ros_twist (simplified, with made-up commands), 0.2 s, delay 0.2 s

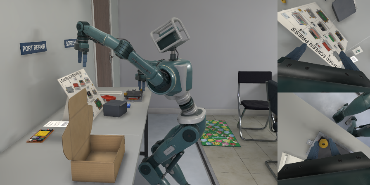R 329 -197 59, 2 0 -100, -88 48 -1, 33. L 493 375 332, 12 -2 -99, -72 69 -10, 110. Base. Camera -370 1658 504, 35 -91 -23, -93 -36 -1

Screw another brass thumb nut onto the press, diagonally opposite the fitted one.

right_twist: {linear: {x: 0.002, y: -0.001, z: 0.000}, angular: {x: 0.00, y: 0.00, z: 0.00}}
right_gripper: {position: 0.018}
left_twist: {linear: {x: 0.000, y: 0.000, z: 0.000}, angular: {x: 0.00, y: 0.00, z: 0.00}}
left_gripper: {position: 0.110}
cmd_vel: {linear: {x: 0.000, y: 0.000}, angular: {z: 0.00}}
